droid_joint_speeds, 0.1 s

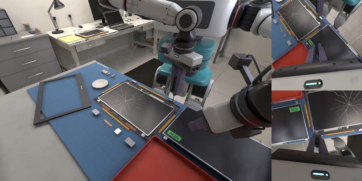R joints 105 0 -100 95 -76 79 -61, 358 75 105, 0 0 -100, -45 -89 0, 13. L joints 79 36 -68 66 -74 105 -96, 500 194 120, -31 -39 -87, -78 63 0, 14. Torso joints 355. Base. Camera 801 195 443, -65 -46 -61, -56 83 -2

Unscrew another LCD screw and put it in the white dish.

[0.13, 0.02, -0.11, 0.07, 0.10, -0.16, 2.08, 1.00, 0.00, 0.00, 0.00, 0.00, 0.00, 0.00, 0.00, 0.89, 0.000, 0.000, 0.000, 0.00]
